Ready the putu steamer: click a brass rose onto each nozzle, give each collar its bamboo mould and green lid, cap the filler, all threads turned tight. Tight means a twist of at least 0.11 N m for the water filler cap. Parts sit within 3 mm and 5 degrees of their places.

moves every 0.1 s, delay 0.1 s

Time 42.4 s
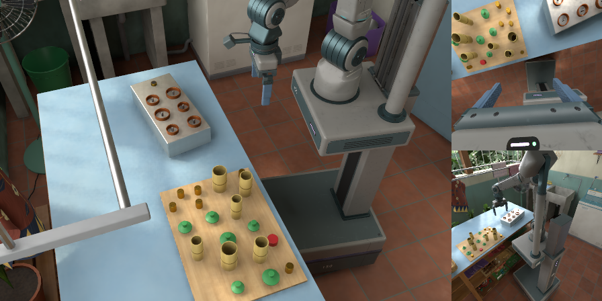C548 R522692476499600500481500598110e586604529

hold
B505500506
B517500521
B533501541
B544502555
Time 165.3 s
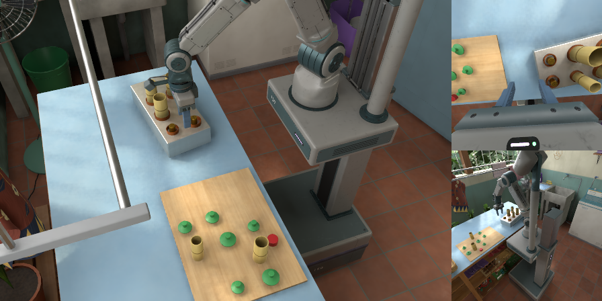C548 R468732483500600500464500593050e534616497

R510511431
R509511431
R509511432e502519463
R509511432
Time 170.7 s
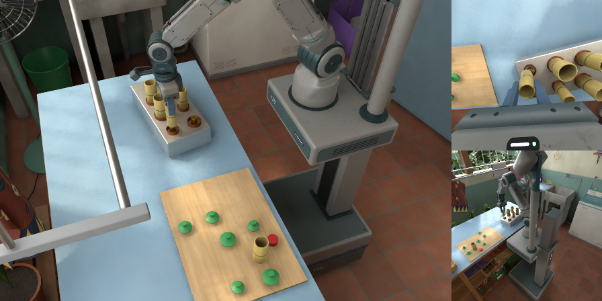C548 R455734501500600500464500593032e523621501

hold
hold
hold
R500505500
R500511500
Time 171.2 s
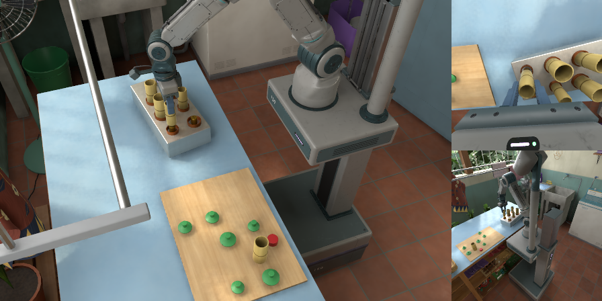C548 R455734502500600500464500593032e523621502

R500516500
R500517500
R500515500
R501512500
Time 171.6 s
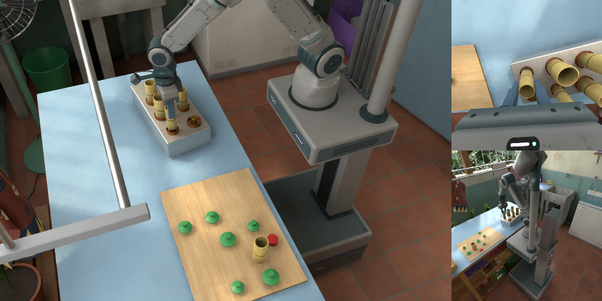C548 R454740502500600500464500593032e520623501

R500508500
R500506500500500500514
R500503500
hold
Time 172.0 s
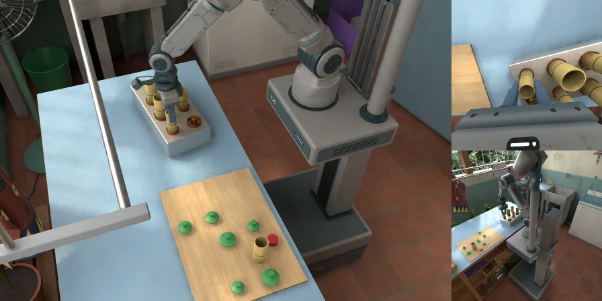C548 R454744502500600500464500593034e518625500

hold
hold
hold
R500487500
R501472499
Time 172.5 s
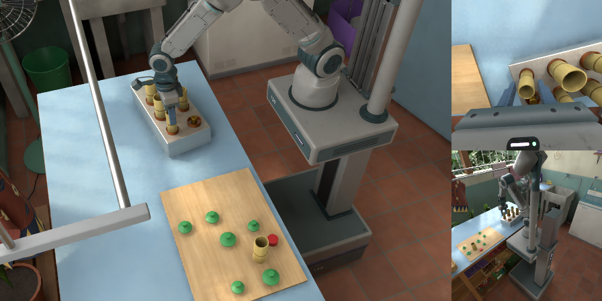C548 R455744502500600500464500593046e518625500

R505459492
R510458483500500500510
R520471466
R529488454e527490486
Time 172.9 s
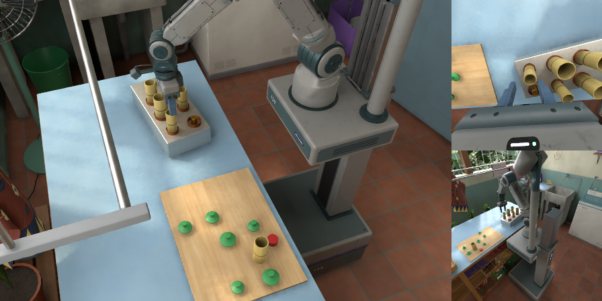C548 R456730499500600500464500593054e526619502

R535502446
R535509444
R536512445
R535512445
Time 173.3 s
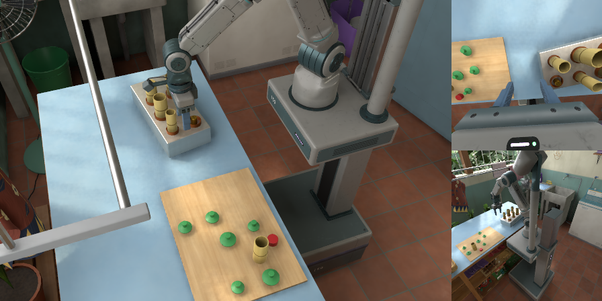C548 R470729479500600500464500593056e536616496

R536511445
R535511444500500500500
R535511445
R535511444
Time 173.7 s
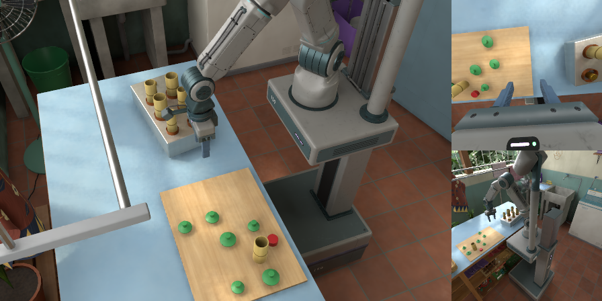C548 R484734456500600500464500593056e542617487

R536511444
R536511445e516513470
R535511445
R535511444500500500500
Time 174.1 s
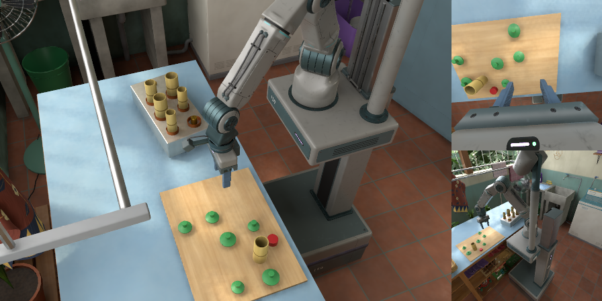C548 R499738433500600500464500593056e548621476

R535511445
R535512445
R534513447
R531515452
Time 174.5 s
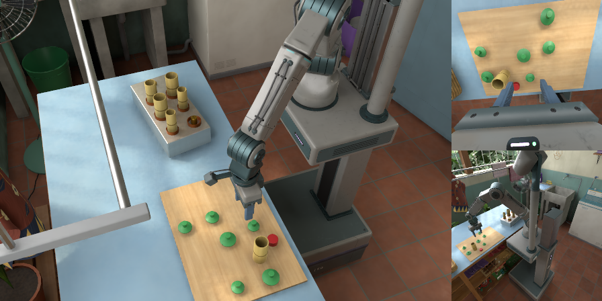C548 R513743410500600500464500593056e554629464

R522517466
R512518480
R504513493
R501505498
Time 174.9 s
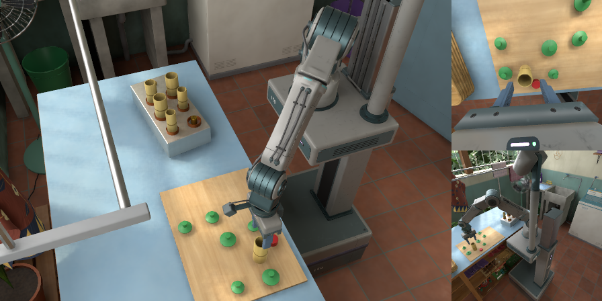C548 R523750395500600500464499593056e558637455

hold
hold
R499511501
R499522501
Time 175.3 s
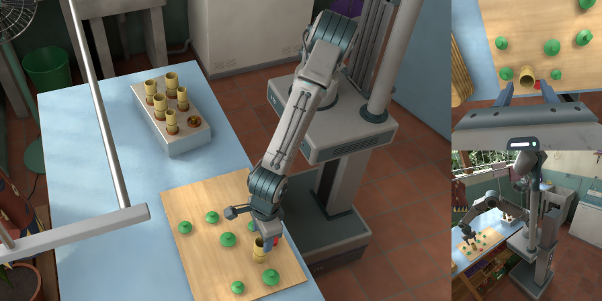C548 R523751395500600500464500593056e558638454

R499525501
R499518500
R500509500
hold
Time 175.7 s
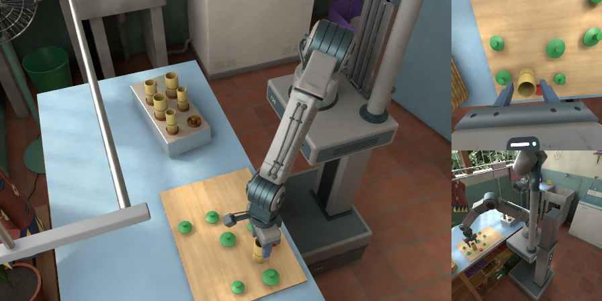C548 R523759395500600500464500593056e557642451

hold
R500500500500500500460
R500500500500500500460
R500500500500500500460
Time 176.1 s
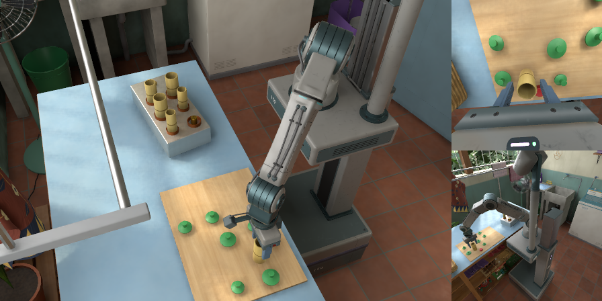C548 R523760395500600500464500593051e556643450

R500500501500500500490
R500500501500500500490
R500500500500500500490
hold
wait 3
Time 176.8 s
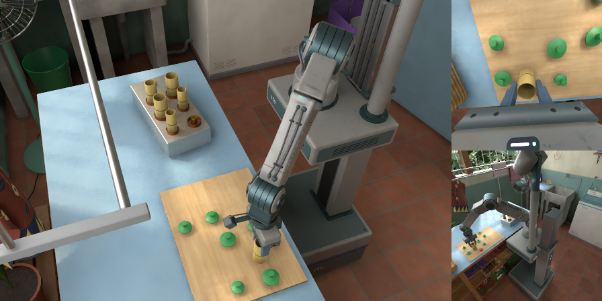C548 R523760395500600500464500593038e556643450

hold
R497490507
R493479517
R486472533
R480474547
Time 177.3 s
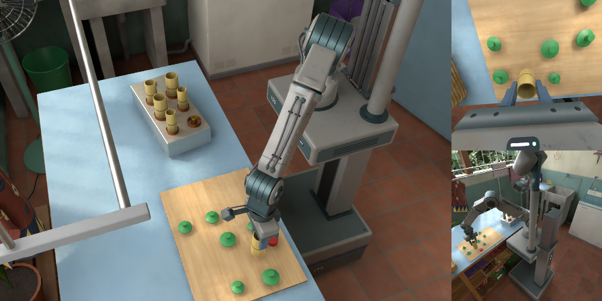C548 R521755399500600500464500593038e556639453

R476477555
R475480558e492473534
R475483559e492476533
R474485560e491478533
